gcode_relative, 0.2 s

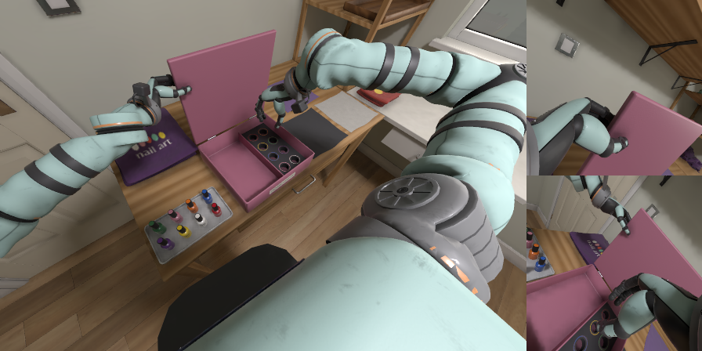R 418 -272 267, -1 0 -100, 92 39 -1, 35, tips 13 16 105, 18 63 105, 3 64 105. L 589 -112 316, 16 -96 -22, -99 -14 -9, 13, tips 13 -27 104, 18 -53 105, 4 -52 105. Base. Head -32 52. Camera 112 -41 590, 43 -32 -84, -52 -85 6

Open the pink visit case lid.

T1 G91 G1 X1.2 Y1.2 Z-11.5 A0.2 B-0.5 C0.3 S34.5
T2 G91 G1 X16.7 Y2.5 Z0.5 A-2.3 B3.9 C-0.2 S11.6
